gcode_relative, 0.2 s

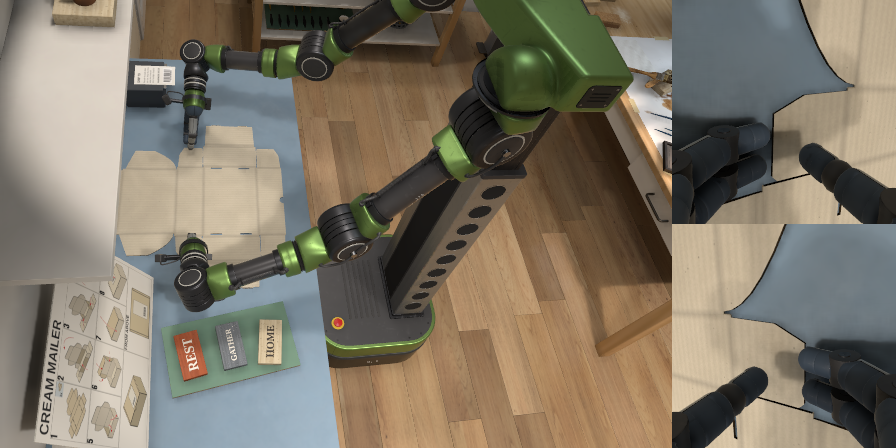R 643 -209 32, 13 47 -87, 5 -88 -47, 20, tips 0 -19 146, 12 18 147, -12 19 147. L 650 159 26, 11 -47 -87, -8 -88 47, 19, tips 0 18 145, 12 -18 147, -12 -18 147. Base. Camera 587 846 1313, -21 -50 -84, -98 14 17

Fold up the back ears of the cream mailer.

T1 G91 G1 X-1.2 Y-0.1 Z-3.5 A-0.3 B-0.4 C-0.5 S20.4
T2 G91 G1 X1.1 Y-2.2 Z-1.4 A0.0 B0.0 C-0.2 S20.0
